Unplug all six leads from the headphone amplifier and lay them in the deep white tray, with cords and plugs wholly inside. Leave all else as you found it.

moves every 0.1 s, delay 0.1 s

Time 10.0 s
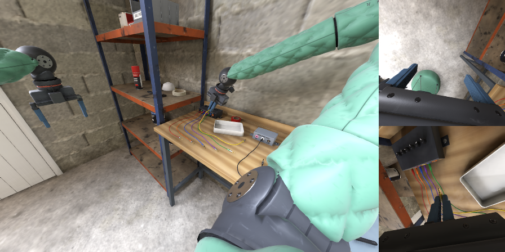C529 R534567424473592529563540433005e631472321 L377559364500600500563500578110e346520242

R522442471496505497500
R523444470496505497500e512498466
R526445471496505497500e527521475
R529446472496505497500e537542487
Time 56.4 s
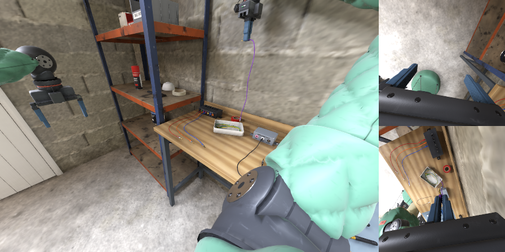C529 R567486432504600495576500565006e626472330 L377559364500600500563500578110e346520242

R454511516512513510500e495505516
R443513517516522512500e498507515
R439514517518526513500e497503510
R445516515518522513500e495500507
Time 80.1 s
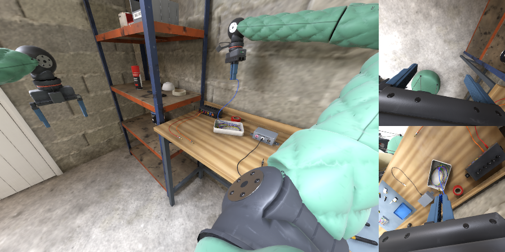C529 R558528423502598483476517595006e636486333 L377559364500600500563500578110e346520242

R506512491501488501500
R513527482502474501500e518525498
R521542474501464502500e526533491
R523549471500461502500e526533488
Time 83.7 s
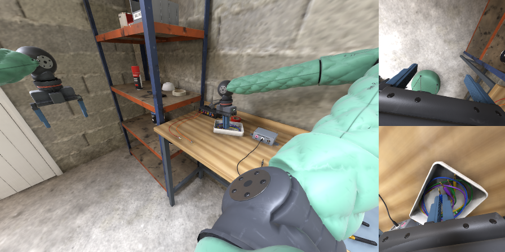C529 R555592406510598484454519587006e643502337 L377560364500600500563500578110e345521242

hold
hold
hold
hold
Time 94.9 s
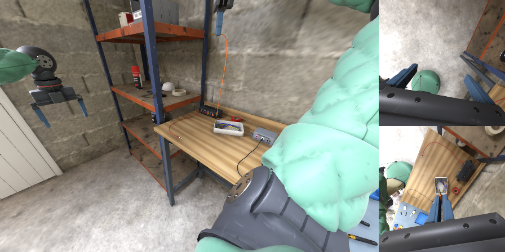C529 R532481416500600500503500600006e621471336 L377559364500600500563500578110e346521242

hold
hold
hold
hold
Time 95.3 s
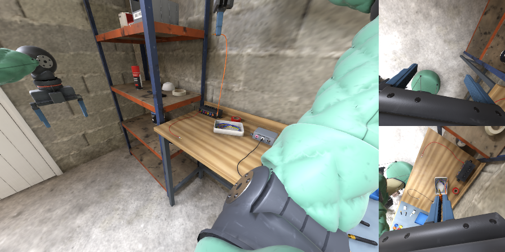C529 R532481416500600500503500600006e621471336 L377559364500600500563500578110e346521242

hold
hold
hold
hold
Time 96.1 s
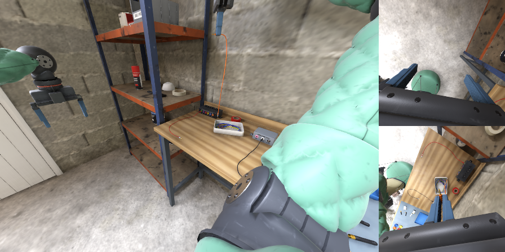C529 R532481416500600500503500600006e621471336 L377559364500600500563500578110e346521242

hold
hold
hold
hold
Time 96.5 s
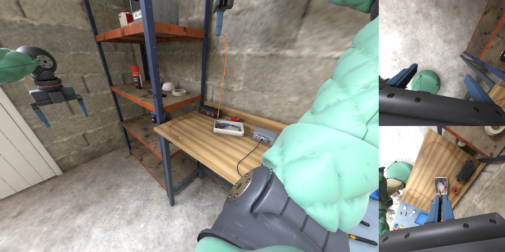C529 R532481416500600500503500600006e621471336 L377559364500600500563500578110e346521242

hold
hold
hold
hold
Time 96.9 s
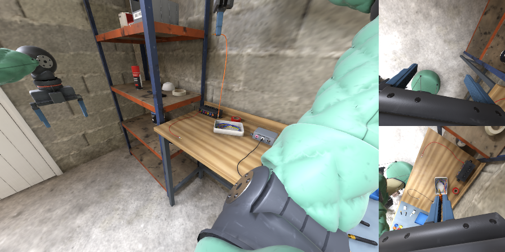C529 R532481416500600500503500600006e621471336 L377559364500600500563500578110e346521242

hold
hold
hold
hold
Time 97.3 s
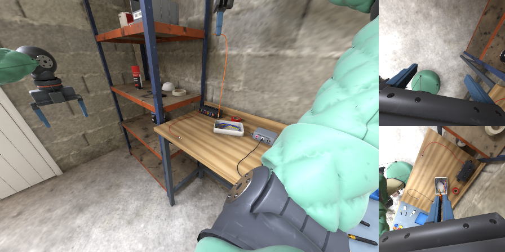C529 R532481416500600500503500600006e621471336 L377559364500600500563500578110e346521242

hold
hold
hold
hold
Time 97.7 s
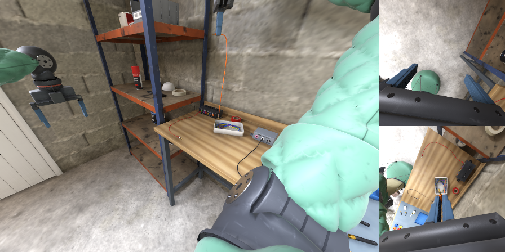C529 R532481416500600500503500600006e621471336 L377559364500600500563500578110e346521242

hold
hold
hold
hold
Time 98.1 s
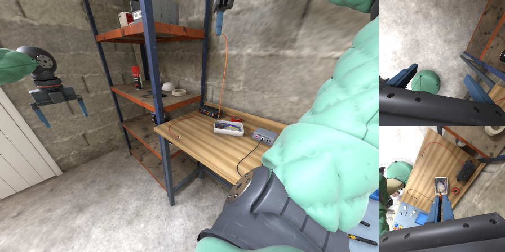C529 R532481416500600500503500600006e621471336 L377559364500600500563500578110e346521242

hold
hold
hold
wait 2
R499502499500494500500
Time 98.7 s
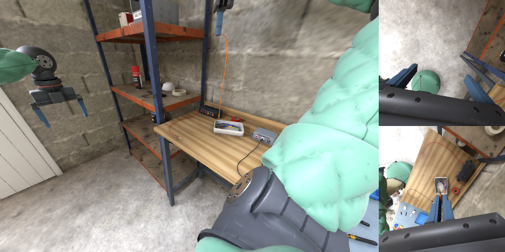C529 R532481416500600500503500600006e621471336 L377559364500600500563500578110e346521242

R497505500500488500500e497507513
R496509502500483500500e494499507
R496509504501481499500e492497506
R500508506501483497500e493501510
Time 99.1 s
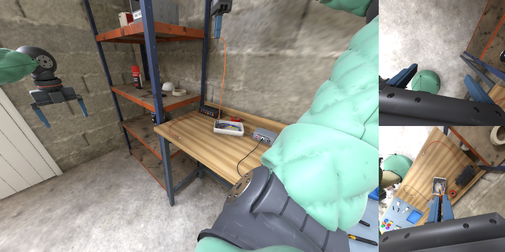C529 R531485417500600500481500598006e621472338 L377560364500600500563500578110e346521242

R505508509502488495500e493503513
R513506514503496492500e490496508
R519505517504504488500
R524504519505512486500
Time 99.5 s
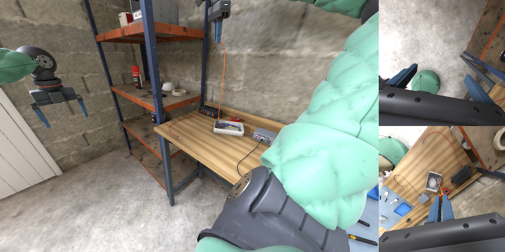C529 R535489424511599503474500597006e618471339 L377559364500600500563500578110e346521242

R527505521505517485500
R528511521505521485500
R528519521504524487500e477485505
R524530519504526491500e482491509
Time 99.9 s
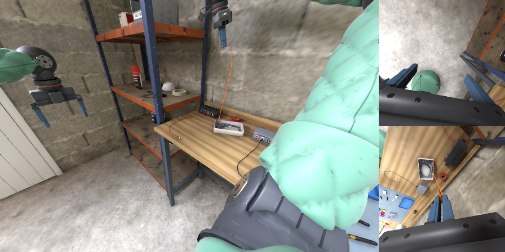C529 R547494433532595503502496600006e612464338 L377559364500600500563500578110e346521242

R518537516504527496500e488499513
R512543513505527501500e495507516
R507546511506528506500e506521520
R500545509507531512500e516529520
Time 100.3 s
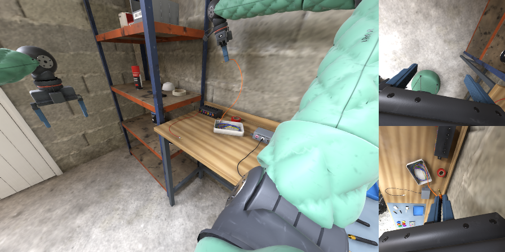C529 R552513440532595495541491591006e613467341 L378559364500600500563500578110e346520242

R495542509509533518500e522531514
R491536508512534522500e526528503
R489533507516536525500e531527493
R490529505519537523500e530519483
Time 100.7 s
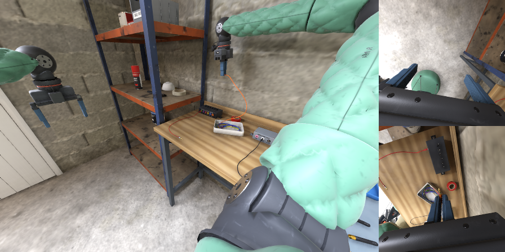C529 R549530444502600503581497558006e625478340 L377559364500600500563500578110e346520242

R493527503519535520500e523509478
R496517500513523512500e512503486
R498505499506509505500e503502498
hold
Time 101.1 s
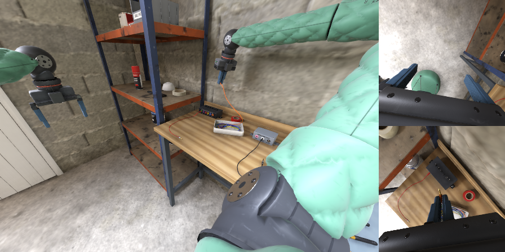C529 R547538445488596523596506528006e632480332 L377559364500600500563500578110e345521243

L500500499
hold
L500497498
R500496497
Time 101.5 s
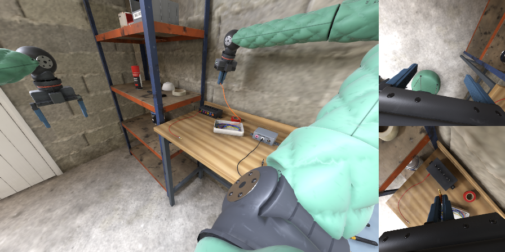C529 R547538445487596523596506528006e632480331 L377559364500600500563500578110e345521242

hold
hold
R500498499 L501499499
hold
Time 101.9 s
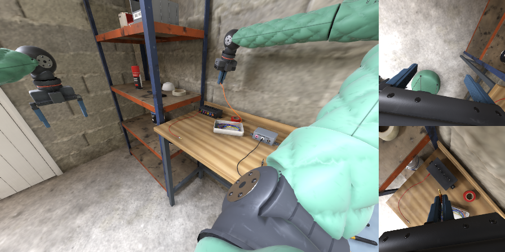C529 R547538445487596523596506528006e632480332 L377559364500600500563500578110e346521242

hold
L500498498
hold
R502504497501504500500
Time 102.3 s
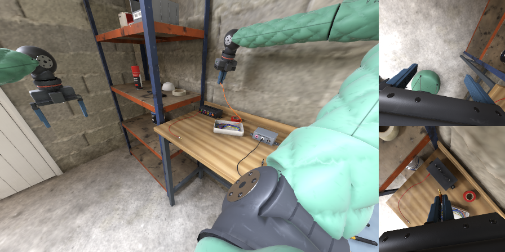C529 R547538445488596523596506528006e632480331 L377559364500600500563500578110e346521242

R506514494504511500500
R510525491506520499500e498492493
R515534488508528498500e498494494
R516537486507533497500e498498501
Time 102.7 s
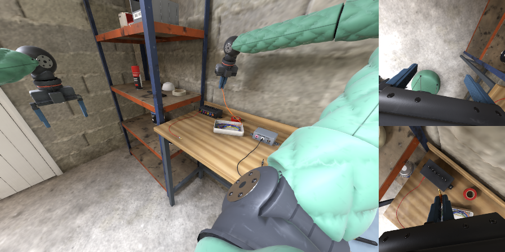C529 R551548443496594533600503502006e632477327 L377559364500600500563500578110e346521242

R517533484505536497500e496501508
R515524484502537497500e492499514 L500499499
R514518482499539497500e489500518
R513512480498539499500e491503519 Le503499504
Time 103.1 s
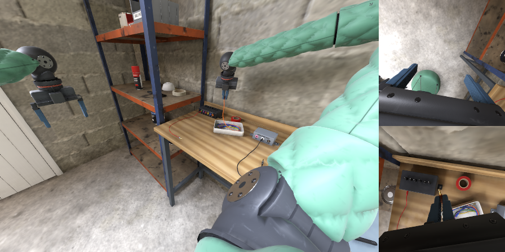C529 R557560436519593532587500450006e630476328 L377560364500600500563500578110e345521242

R512508479498539500500e489498515
R512507479499537501500e485490511
R510509479501535502500e493499510
R508512478503531503500e506513508
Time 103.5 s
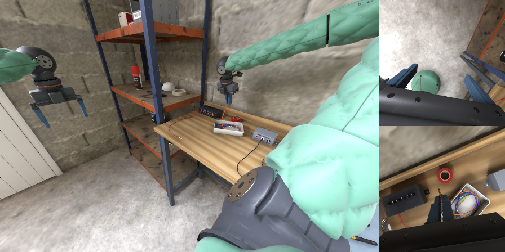C529 R562565428531593517548500412006e628474330 L377560364500600500563500578110e346520242

R507518478504525505500e510514503
R506524476505518510500 L502498499
R504530473506511514500
R501535472507505518500
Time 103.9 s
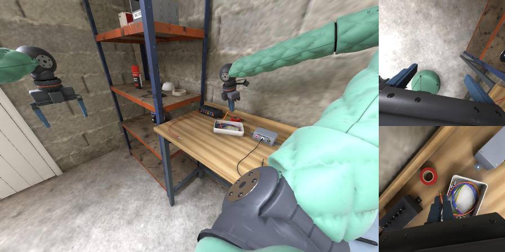C529 R564575419523596516522511403006e635479324 L377559364500600500563500578110e346520242

R499537473508500520500
R499533477507498519500
R499528481506498516500
R499518488504498511500
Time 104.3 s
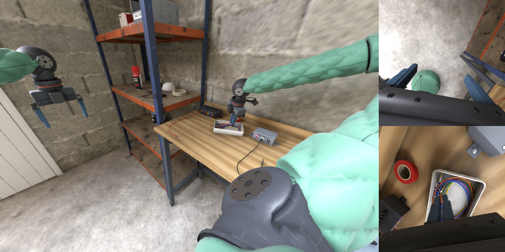C529 R564590410497597526517526405006e647489311 L377559364500600500563500578110e345520243

R499507494 L499499499
hold
hold
hold
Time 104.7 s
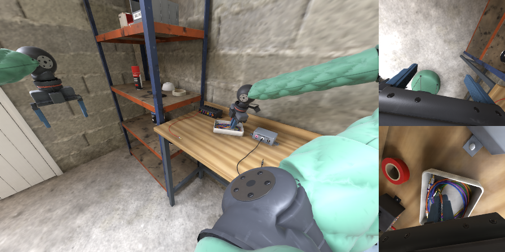C529 R564592408493596527517528405006e649490309 L377560364500600500563500577110e346520243

hold
hold
R501499499
hold
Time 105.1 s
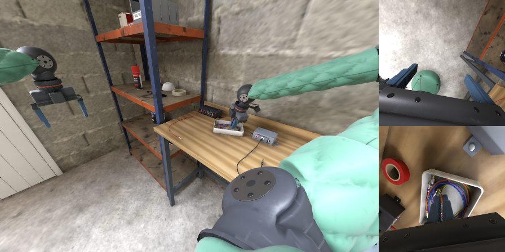C529 R564592408493596527517528405006e649490309 L377559364500600500563500578110e346520243

R500499499
hold
hold
hold
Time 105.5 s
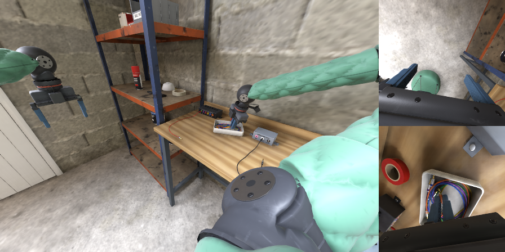C529 R564592408493596527517528405006e649490309 L377559364500600500563500578110e346520242

R500498499
hold
R500498499500500500511
hold
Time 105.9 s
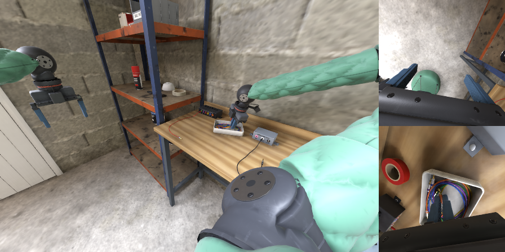C529 R564592408493596527517528405006e649490309 L377559364500600500563500578110e346520242

hold
hold
R500497499
R500490499501498500500
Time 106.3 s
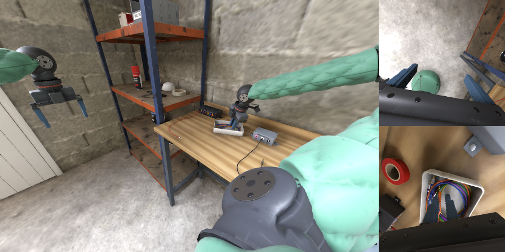C529 R564592409493596527517527405017e649490309 L377559364500600500563500578110e346520242

R500480500501496500500
R496469505502494501500
R488463513503491501496
R477469527503488500500
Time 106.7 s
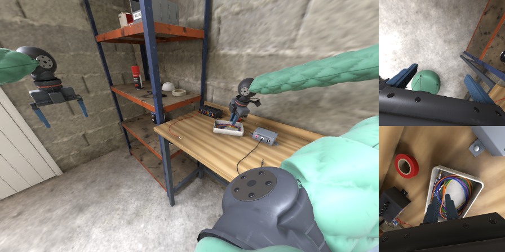C529 R561581412490595529526530408017e650491307 L377559364500600500563500578110e345520243

R467480540503487500500
R461492548503487501500
R460497549504487502500
R460498548504486502500e485534563
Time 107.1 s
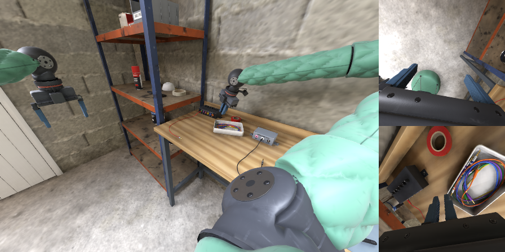C529 R547576430483594530542534416013e646499328 L377560364500600500563500577110e346520242

R460497547504486502500
R460500547504487502500
R462504546504487502500
R468512541504488502500
